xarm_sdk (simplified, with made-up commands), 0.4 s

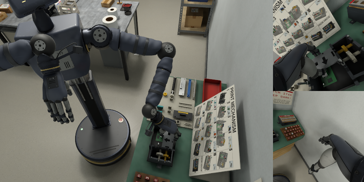R 435 73 476, 0 0 -100, 100 0 0, 96, tips 15 -12 123, 21 106 124, 4 106 125, -13 107 122, -28 104 102. L 469 462 65, 3 1 -100, -47 -88 -2, 50, tips 17 -14 124, 24 -79 126, 7 -79 125, -10 -42 56, -22 -42 51. Base. Camera 861 269 1020, -61 7 -79, 22 97 -8
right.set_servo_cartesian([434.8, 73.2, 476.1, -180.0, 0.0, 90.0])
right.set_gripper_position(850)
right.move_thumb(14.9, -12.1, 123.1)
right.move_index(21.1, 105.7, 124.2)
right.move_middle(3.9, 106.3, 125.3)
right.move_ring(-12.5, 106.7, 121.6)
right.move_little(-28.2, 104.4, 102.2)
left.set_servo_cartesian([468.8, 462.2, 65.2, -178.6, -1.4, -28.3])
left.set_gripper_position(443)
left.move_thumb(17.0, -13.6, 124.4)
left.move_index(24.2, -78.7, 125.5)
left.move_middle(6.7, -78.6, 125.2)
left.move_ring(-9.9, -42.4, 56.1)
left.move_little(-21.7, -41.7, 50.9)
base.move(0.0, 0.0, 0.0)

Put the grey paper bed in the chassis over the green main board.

right.set_servo_cartesian([434.5, 73.3, 476.2, -180.0, 0.0, 90.0])
right.move_thumb(14.9, -12.0, 123.1)
left.set_servo_cartesian([468.7, 462.2, 58.7, -178.6, -1.4, -28.3])
left.set_gripper_position(311)
left.move_thumb(18.1, -43.7, 118.4)
left.move_index(22.7, -63.3, 123.1)
left.move_middle(6.1, -64.2, 121.4)
left.move_ring(-10.4, -41.9, 56.7)
left.move_little(-21.3, -41.7, 50.8)
base.move(0.0, 0.1, 0.0)
